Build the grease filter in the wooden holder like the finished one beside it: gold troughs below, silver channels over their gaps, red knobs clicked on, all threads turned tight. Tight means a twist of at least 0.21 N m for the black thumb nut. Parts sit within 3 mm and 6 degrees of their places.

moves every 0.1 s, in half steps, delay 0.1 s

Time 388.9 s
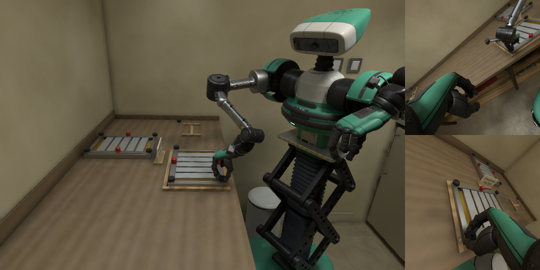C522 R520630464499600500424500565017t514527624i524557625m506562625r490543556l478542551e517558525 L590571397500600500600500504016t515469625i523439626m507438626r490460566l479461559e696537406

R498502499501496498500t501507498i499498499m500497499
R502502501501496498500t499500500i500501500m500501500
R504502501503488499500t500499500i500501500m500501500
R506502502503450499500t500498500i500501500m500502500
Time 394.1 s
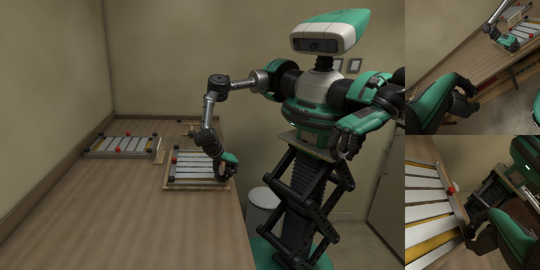C522 R521631465499600500590501544021t514528624i524564625m507564625r490540565l479539559e516558529 L590571397500600500600500504016t515469625i523439626m507438626r490460566l479461559e696537406

R500498500498620499500t502517495m499490496r500500497
R500496500500620500500r500500497l501500498e486488609
R500496500498618499500l501500498
R500496500498616499500r500500497l500500498e502476600
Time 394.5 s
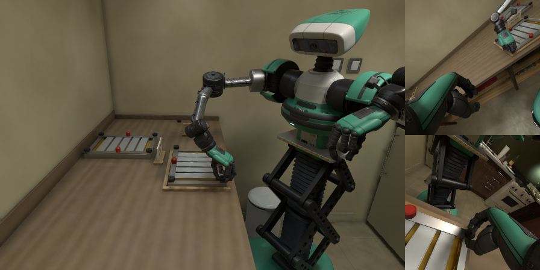C522 R521631465499600501592501462020t515529624i524564625m506564625r490540562l479540556e513556550 L590571397500600500600500504016t515469625i523439626m507438626r490460566l479461559e696537406

R500496500498608499500t501514496m500491497r500501497l500500498
R501496498499600497500t501515496l500500498e507452553
R503496499499582497500t501516495r500501497l500501498
R503496499498562499500l500501498e506432502
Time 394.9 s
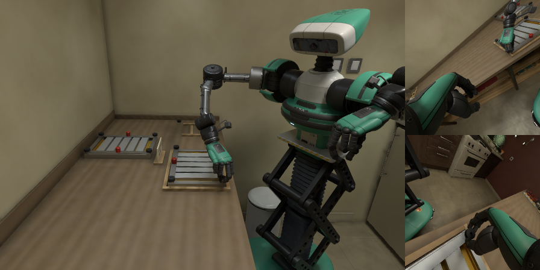C522 R521631465500600501542501409020t515529624i524564625m507564626r490541559l479540553e514548562 L590571397500600500600500504016t515469625i523439626m507438626r490460566l479461559e696537406

R501498498500550500500r500501498
R501498498500548500500e505448485
R503498499501550498500t502514496i499496499m499492497r500501499l500501499e502496507 Le500500500
R504498499501558498500t502515495i499495498m499491496r500501499e498548529
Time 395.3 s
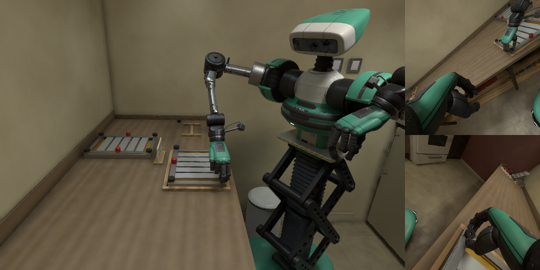C522 R521631465500600500507500400020t514529624i524564625m507564626r490542556l478541552e515539561 L590571397500600500600500504016t515469625i523439626m507438626r490460566l479461559e696537406

R503498499500566500500t503516495i499495499m499490496e498580537
R499498497500572500500m500490496e500590525
R498496499500588500500t504517495
R498498499502606501500
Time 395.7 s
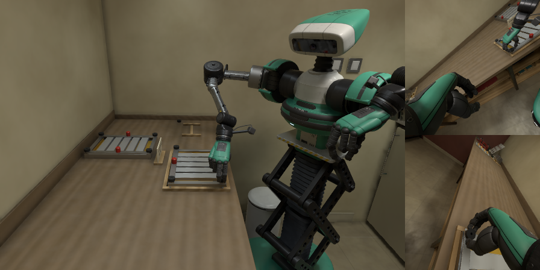C522 R521631465501600500461500408020t514529624i524563625m506564625r490543556l478542551e514554565 L590571397500600500600500504016t515469625i523439626m507438626r490460566l479461559e696537406

R499498497502618501500e489534422
R499498497502620501500
R498500499502620501500e499530392
R498498499502622501500e508530391
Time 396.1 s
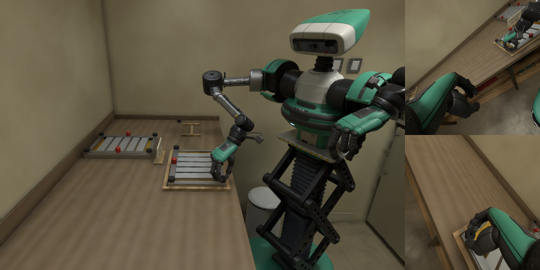C522 R521631465500600499406500465020t514529624i524563625m506564625r490543556l478542551e513561548 L590571397500600500600500504016t515469625i523439626m507438626r490460566l479461559e696537406

R498498499503622499500e516524393
R500500500505620498500e518494398
R502500501504586499500e513476424
R502498501504542499500
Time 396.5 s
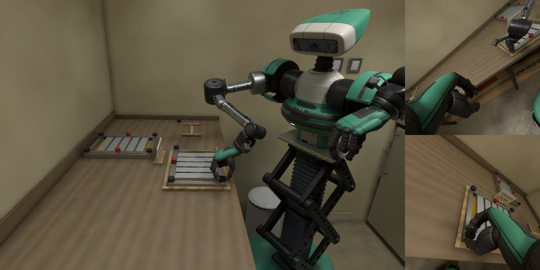C522 R521631465500600499411500545020t514529624i524563625m506564625r490543556l478542551e516561529 L590571397500600500600500504016t515469625i523438626m507438626r490460566l479461559e696537406

R501498503503512499500
hold
Rt502513497i499497499m500493497
R500498500501498498500t501506499i500499500m500497499
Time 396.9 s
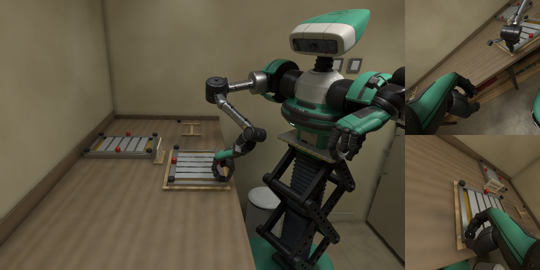C522 R521631465499600500415500553020t515529624i524563625m506564625r490543556l478542551e516561528 L590571397500600500600500504016t515469625i523439626m507438626r490460566l479461559e696537406

R500498500500496500500t499500500i500501500m500501500
R500500500500494500500t500499500
R500500500500494500500t500498500i500501500m500502500
R500500500500464500500t500498500i500502500m500502500
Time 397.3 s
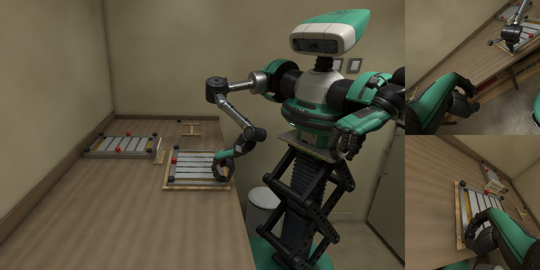C522 R521631465500600500414500550024t515527624i524565625m506566626r490543556l478542551e516561529 L590571397500600500600500504016t515469625i523439626m507438626r490460566l479461559e696537406

R500500500500420500500t500496500i500504500m500504500e486466548
R499498502500390500500t500496500i500505500m500505500r500500503l501498504
R501498503500382500500r500499504l500499503e484452590
R501500503500382500500i500503500r500498507l501498506
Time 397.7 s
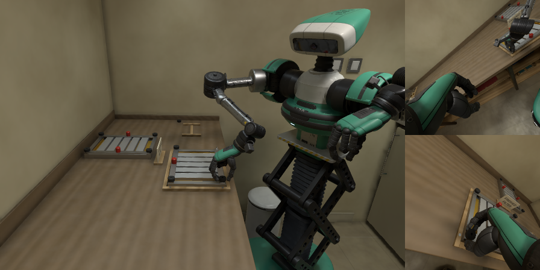C522 R521631465500600500400500496031t514523624i524569625m506570626r490542557l478541553e513553541 L590571397500600500600500504016t515469625i523439626m507438626r490460566l479461559e696537406

R500498500498382499500r500499504e498466603
R500498500498380499500r499500504l500500503
R502498501497382501500r500500502l500500502e509464577
R502498501497400501500r500500502l500500502
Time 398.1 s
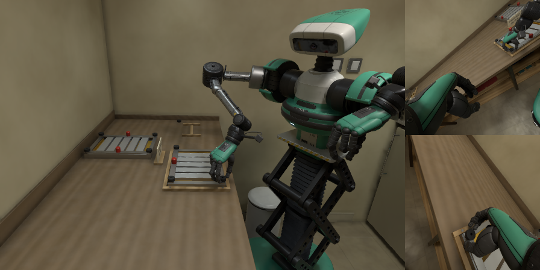C522 R521631465500600501445501416034t514522624i524571625m506571626r490541563l478540557e513546560 L590571397500600500600500504016t515469625i523439626m507438626r490460566l479461559e696537406

R498496499498426499500r500500502
R498498499499442497500r500500502
R500500500499446497500r500499501e506446477 Le500498500
R500500500498450499500r500499501
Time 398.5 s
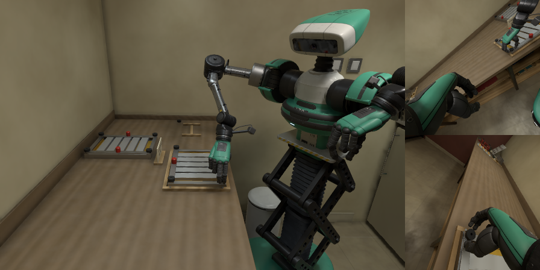C522 R521631465500600501485501401034t514522624i524571625m506571626r490541565l478539559e515538560 L590571397500600500600500504016t515469625i523439626m507438626r490460566l479461559e696537406

R496498499499456502500e503476480
R496498499499458502500
R500498500500460500500e491568531
R499500502498460499500
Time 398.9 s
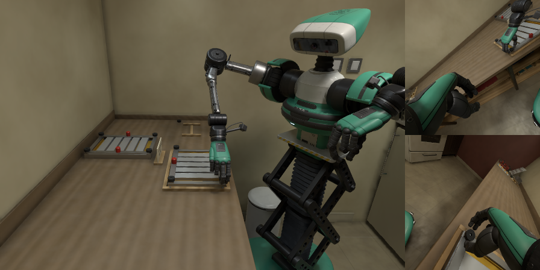C522 R521630464499600500517500401034t514522624i524571625m506571626r490540566l478539559e514540560 L590571397500600500600500504016t515469625i523439626m507438626r490460566l479461559e696537406

R499500502498460499500e495572520
R498498499500448500500e497574508
R497500501502422501500e496580480
R499502502499398502500
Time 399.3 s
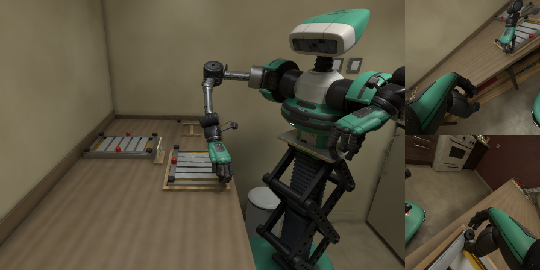C522 R521631465500600501549501413034t514522624i524571625m506571626r490540566l478539559e514555561 L590571397500600500600500504016t515469625i523439626m507438626r490460566l479461559e696537406

R501500498498386499500
R501500498500382500500e499520398
R501500498499380502500
R501500498499380502500e513500388
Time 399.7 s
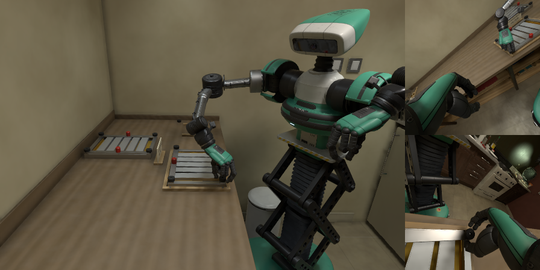C522 R521631465500600500597500474034t514522624i524571625m506571626r490540566l478539559e513562543 L590571397500600500600500504016t515469625i523439626m507438626r490460566l479461559e696537406

R502500501501380503500e520488393
R499500502501380503500e524480400
R497500501501380504500
R498502499501380504500e525482434
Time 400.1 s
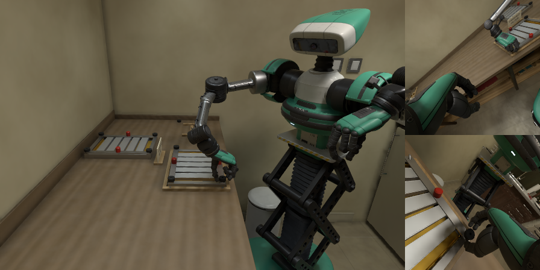C522 R521631465501600499583499555034t514522624i524571625m506571626r490540566l478539559e518560523 L590571397500600500600500504016t515469625i523439626m507438626r490460566l479461559e696537406

R498498499501382504500
R497498501501394504500e514474467
R497500501501436504500
hold
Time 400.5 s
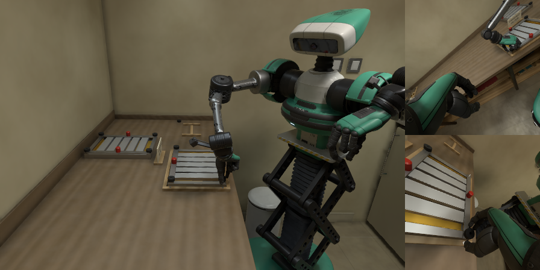C522 R521631465501600500521500598034t514522624i524571625m506571626r490540566l478539559e520556516 L590571397500600500600500504016t515469625i523439626m507438626r490460566l479461559e696537406

hold
hold
hold
R500498500500502500500t501501500m500498499
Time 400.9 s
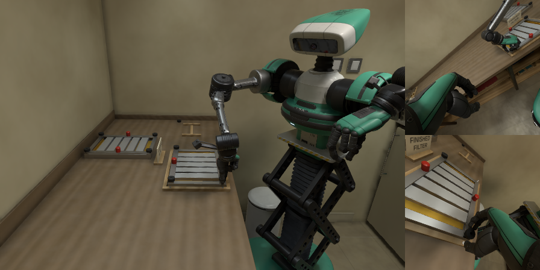C522 R521631465500600500518500598034t514522624i524571625m506571626r490540566l478539559e520556516 L590571397500600500600500504016t515469625i523439626m507438626r490460566l479461559e696537406

R500498500500504500500t501505500i500496500m500494499
R499498502500506500500
R499500502500512500500t500505500i500496500
R500500500500548500500t500504500i500495500m500496500
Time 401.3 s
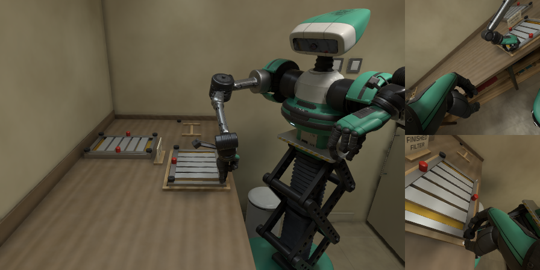C522 R521631465500600500523500597025t515527624i524568625m506566625r490540566l478539559e520556516 L590571397500600500600500504016t515469625i523439626m507438626r490460566l479461559e696537406

R500500500500588500500t500501500m500496500e490516522
R497500501500610500500t500499500i500495500
R497498501500616500500t501504499i500499500m500499500e479514556
R497500501501616498500t502512497i499497499m500497498r500500498l501500499
